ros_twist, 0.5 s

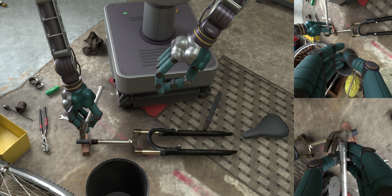R 443 -427 122, 18 19 -96, -42 -87 -25, 0, tips 0 -12 229, 37 -1 232, 0 10 236, -37 -4 231. L 561 -117 482, 0 -45 -89, 30 85 -43, 0, tips 0 15 232, 37 -7 234, 0 -11 235, -37 -8 234. Camera 1372 -420 1402, -62 18 -76, 20 98 7

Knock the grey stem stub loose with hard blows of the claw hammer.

right_twist: {linear: {x: -0.004, y: 0.001, z: -0.010}, angular: {x: 0.00, y: 0.00, z: 0.00}}
right_gripper: {position: 0.000}
right_thumb: {thumb_x: 0.000, thumb_y: 0.000, thumb_z: 0.000}
right_index: {index_x: 0.000, index_y: 0.000, index_z: 0.000}
right_middle: {middle_x: 0.000, middle_y: 0.000, middle_z: 0.000}
right_ring: {ring_x: 0.000, ring_y: 0.000, ring_z: 0.000}
left_twist: {linear: {x: 0.000, y: 0.000, z: 0.000}, angular: {x: 0.00, y: 0.00, z: 0.00}}
left_gripper: {position: 0.000}
left_thumb: {thumb_x: 0.000, thumb_y: 0.000, thumb_z: 0.000}
left_index: {index_x: 0.000, index_y: 0.000, index_z: 0.000}
left_middle: {middle_x: 0.000, middle_y: 0.000, middle_z: 0.000}
left_ring: {ring_x: 0.000, ring_y: 0.000, ring_z: 0.000}
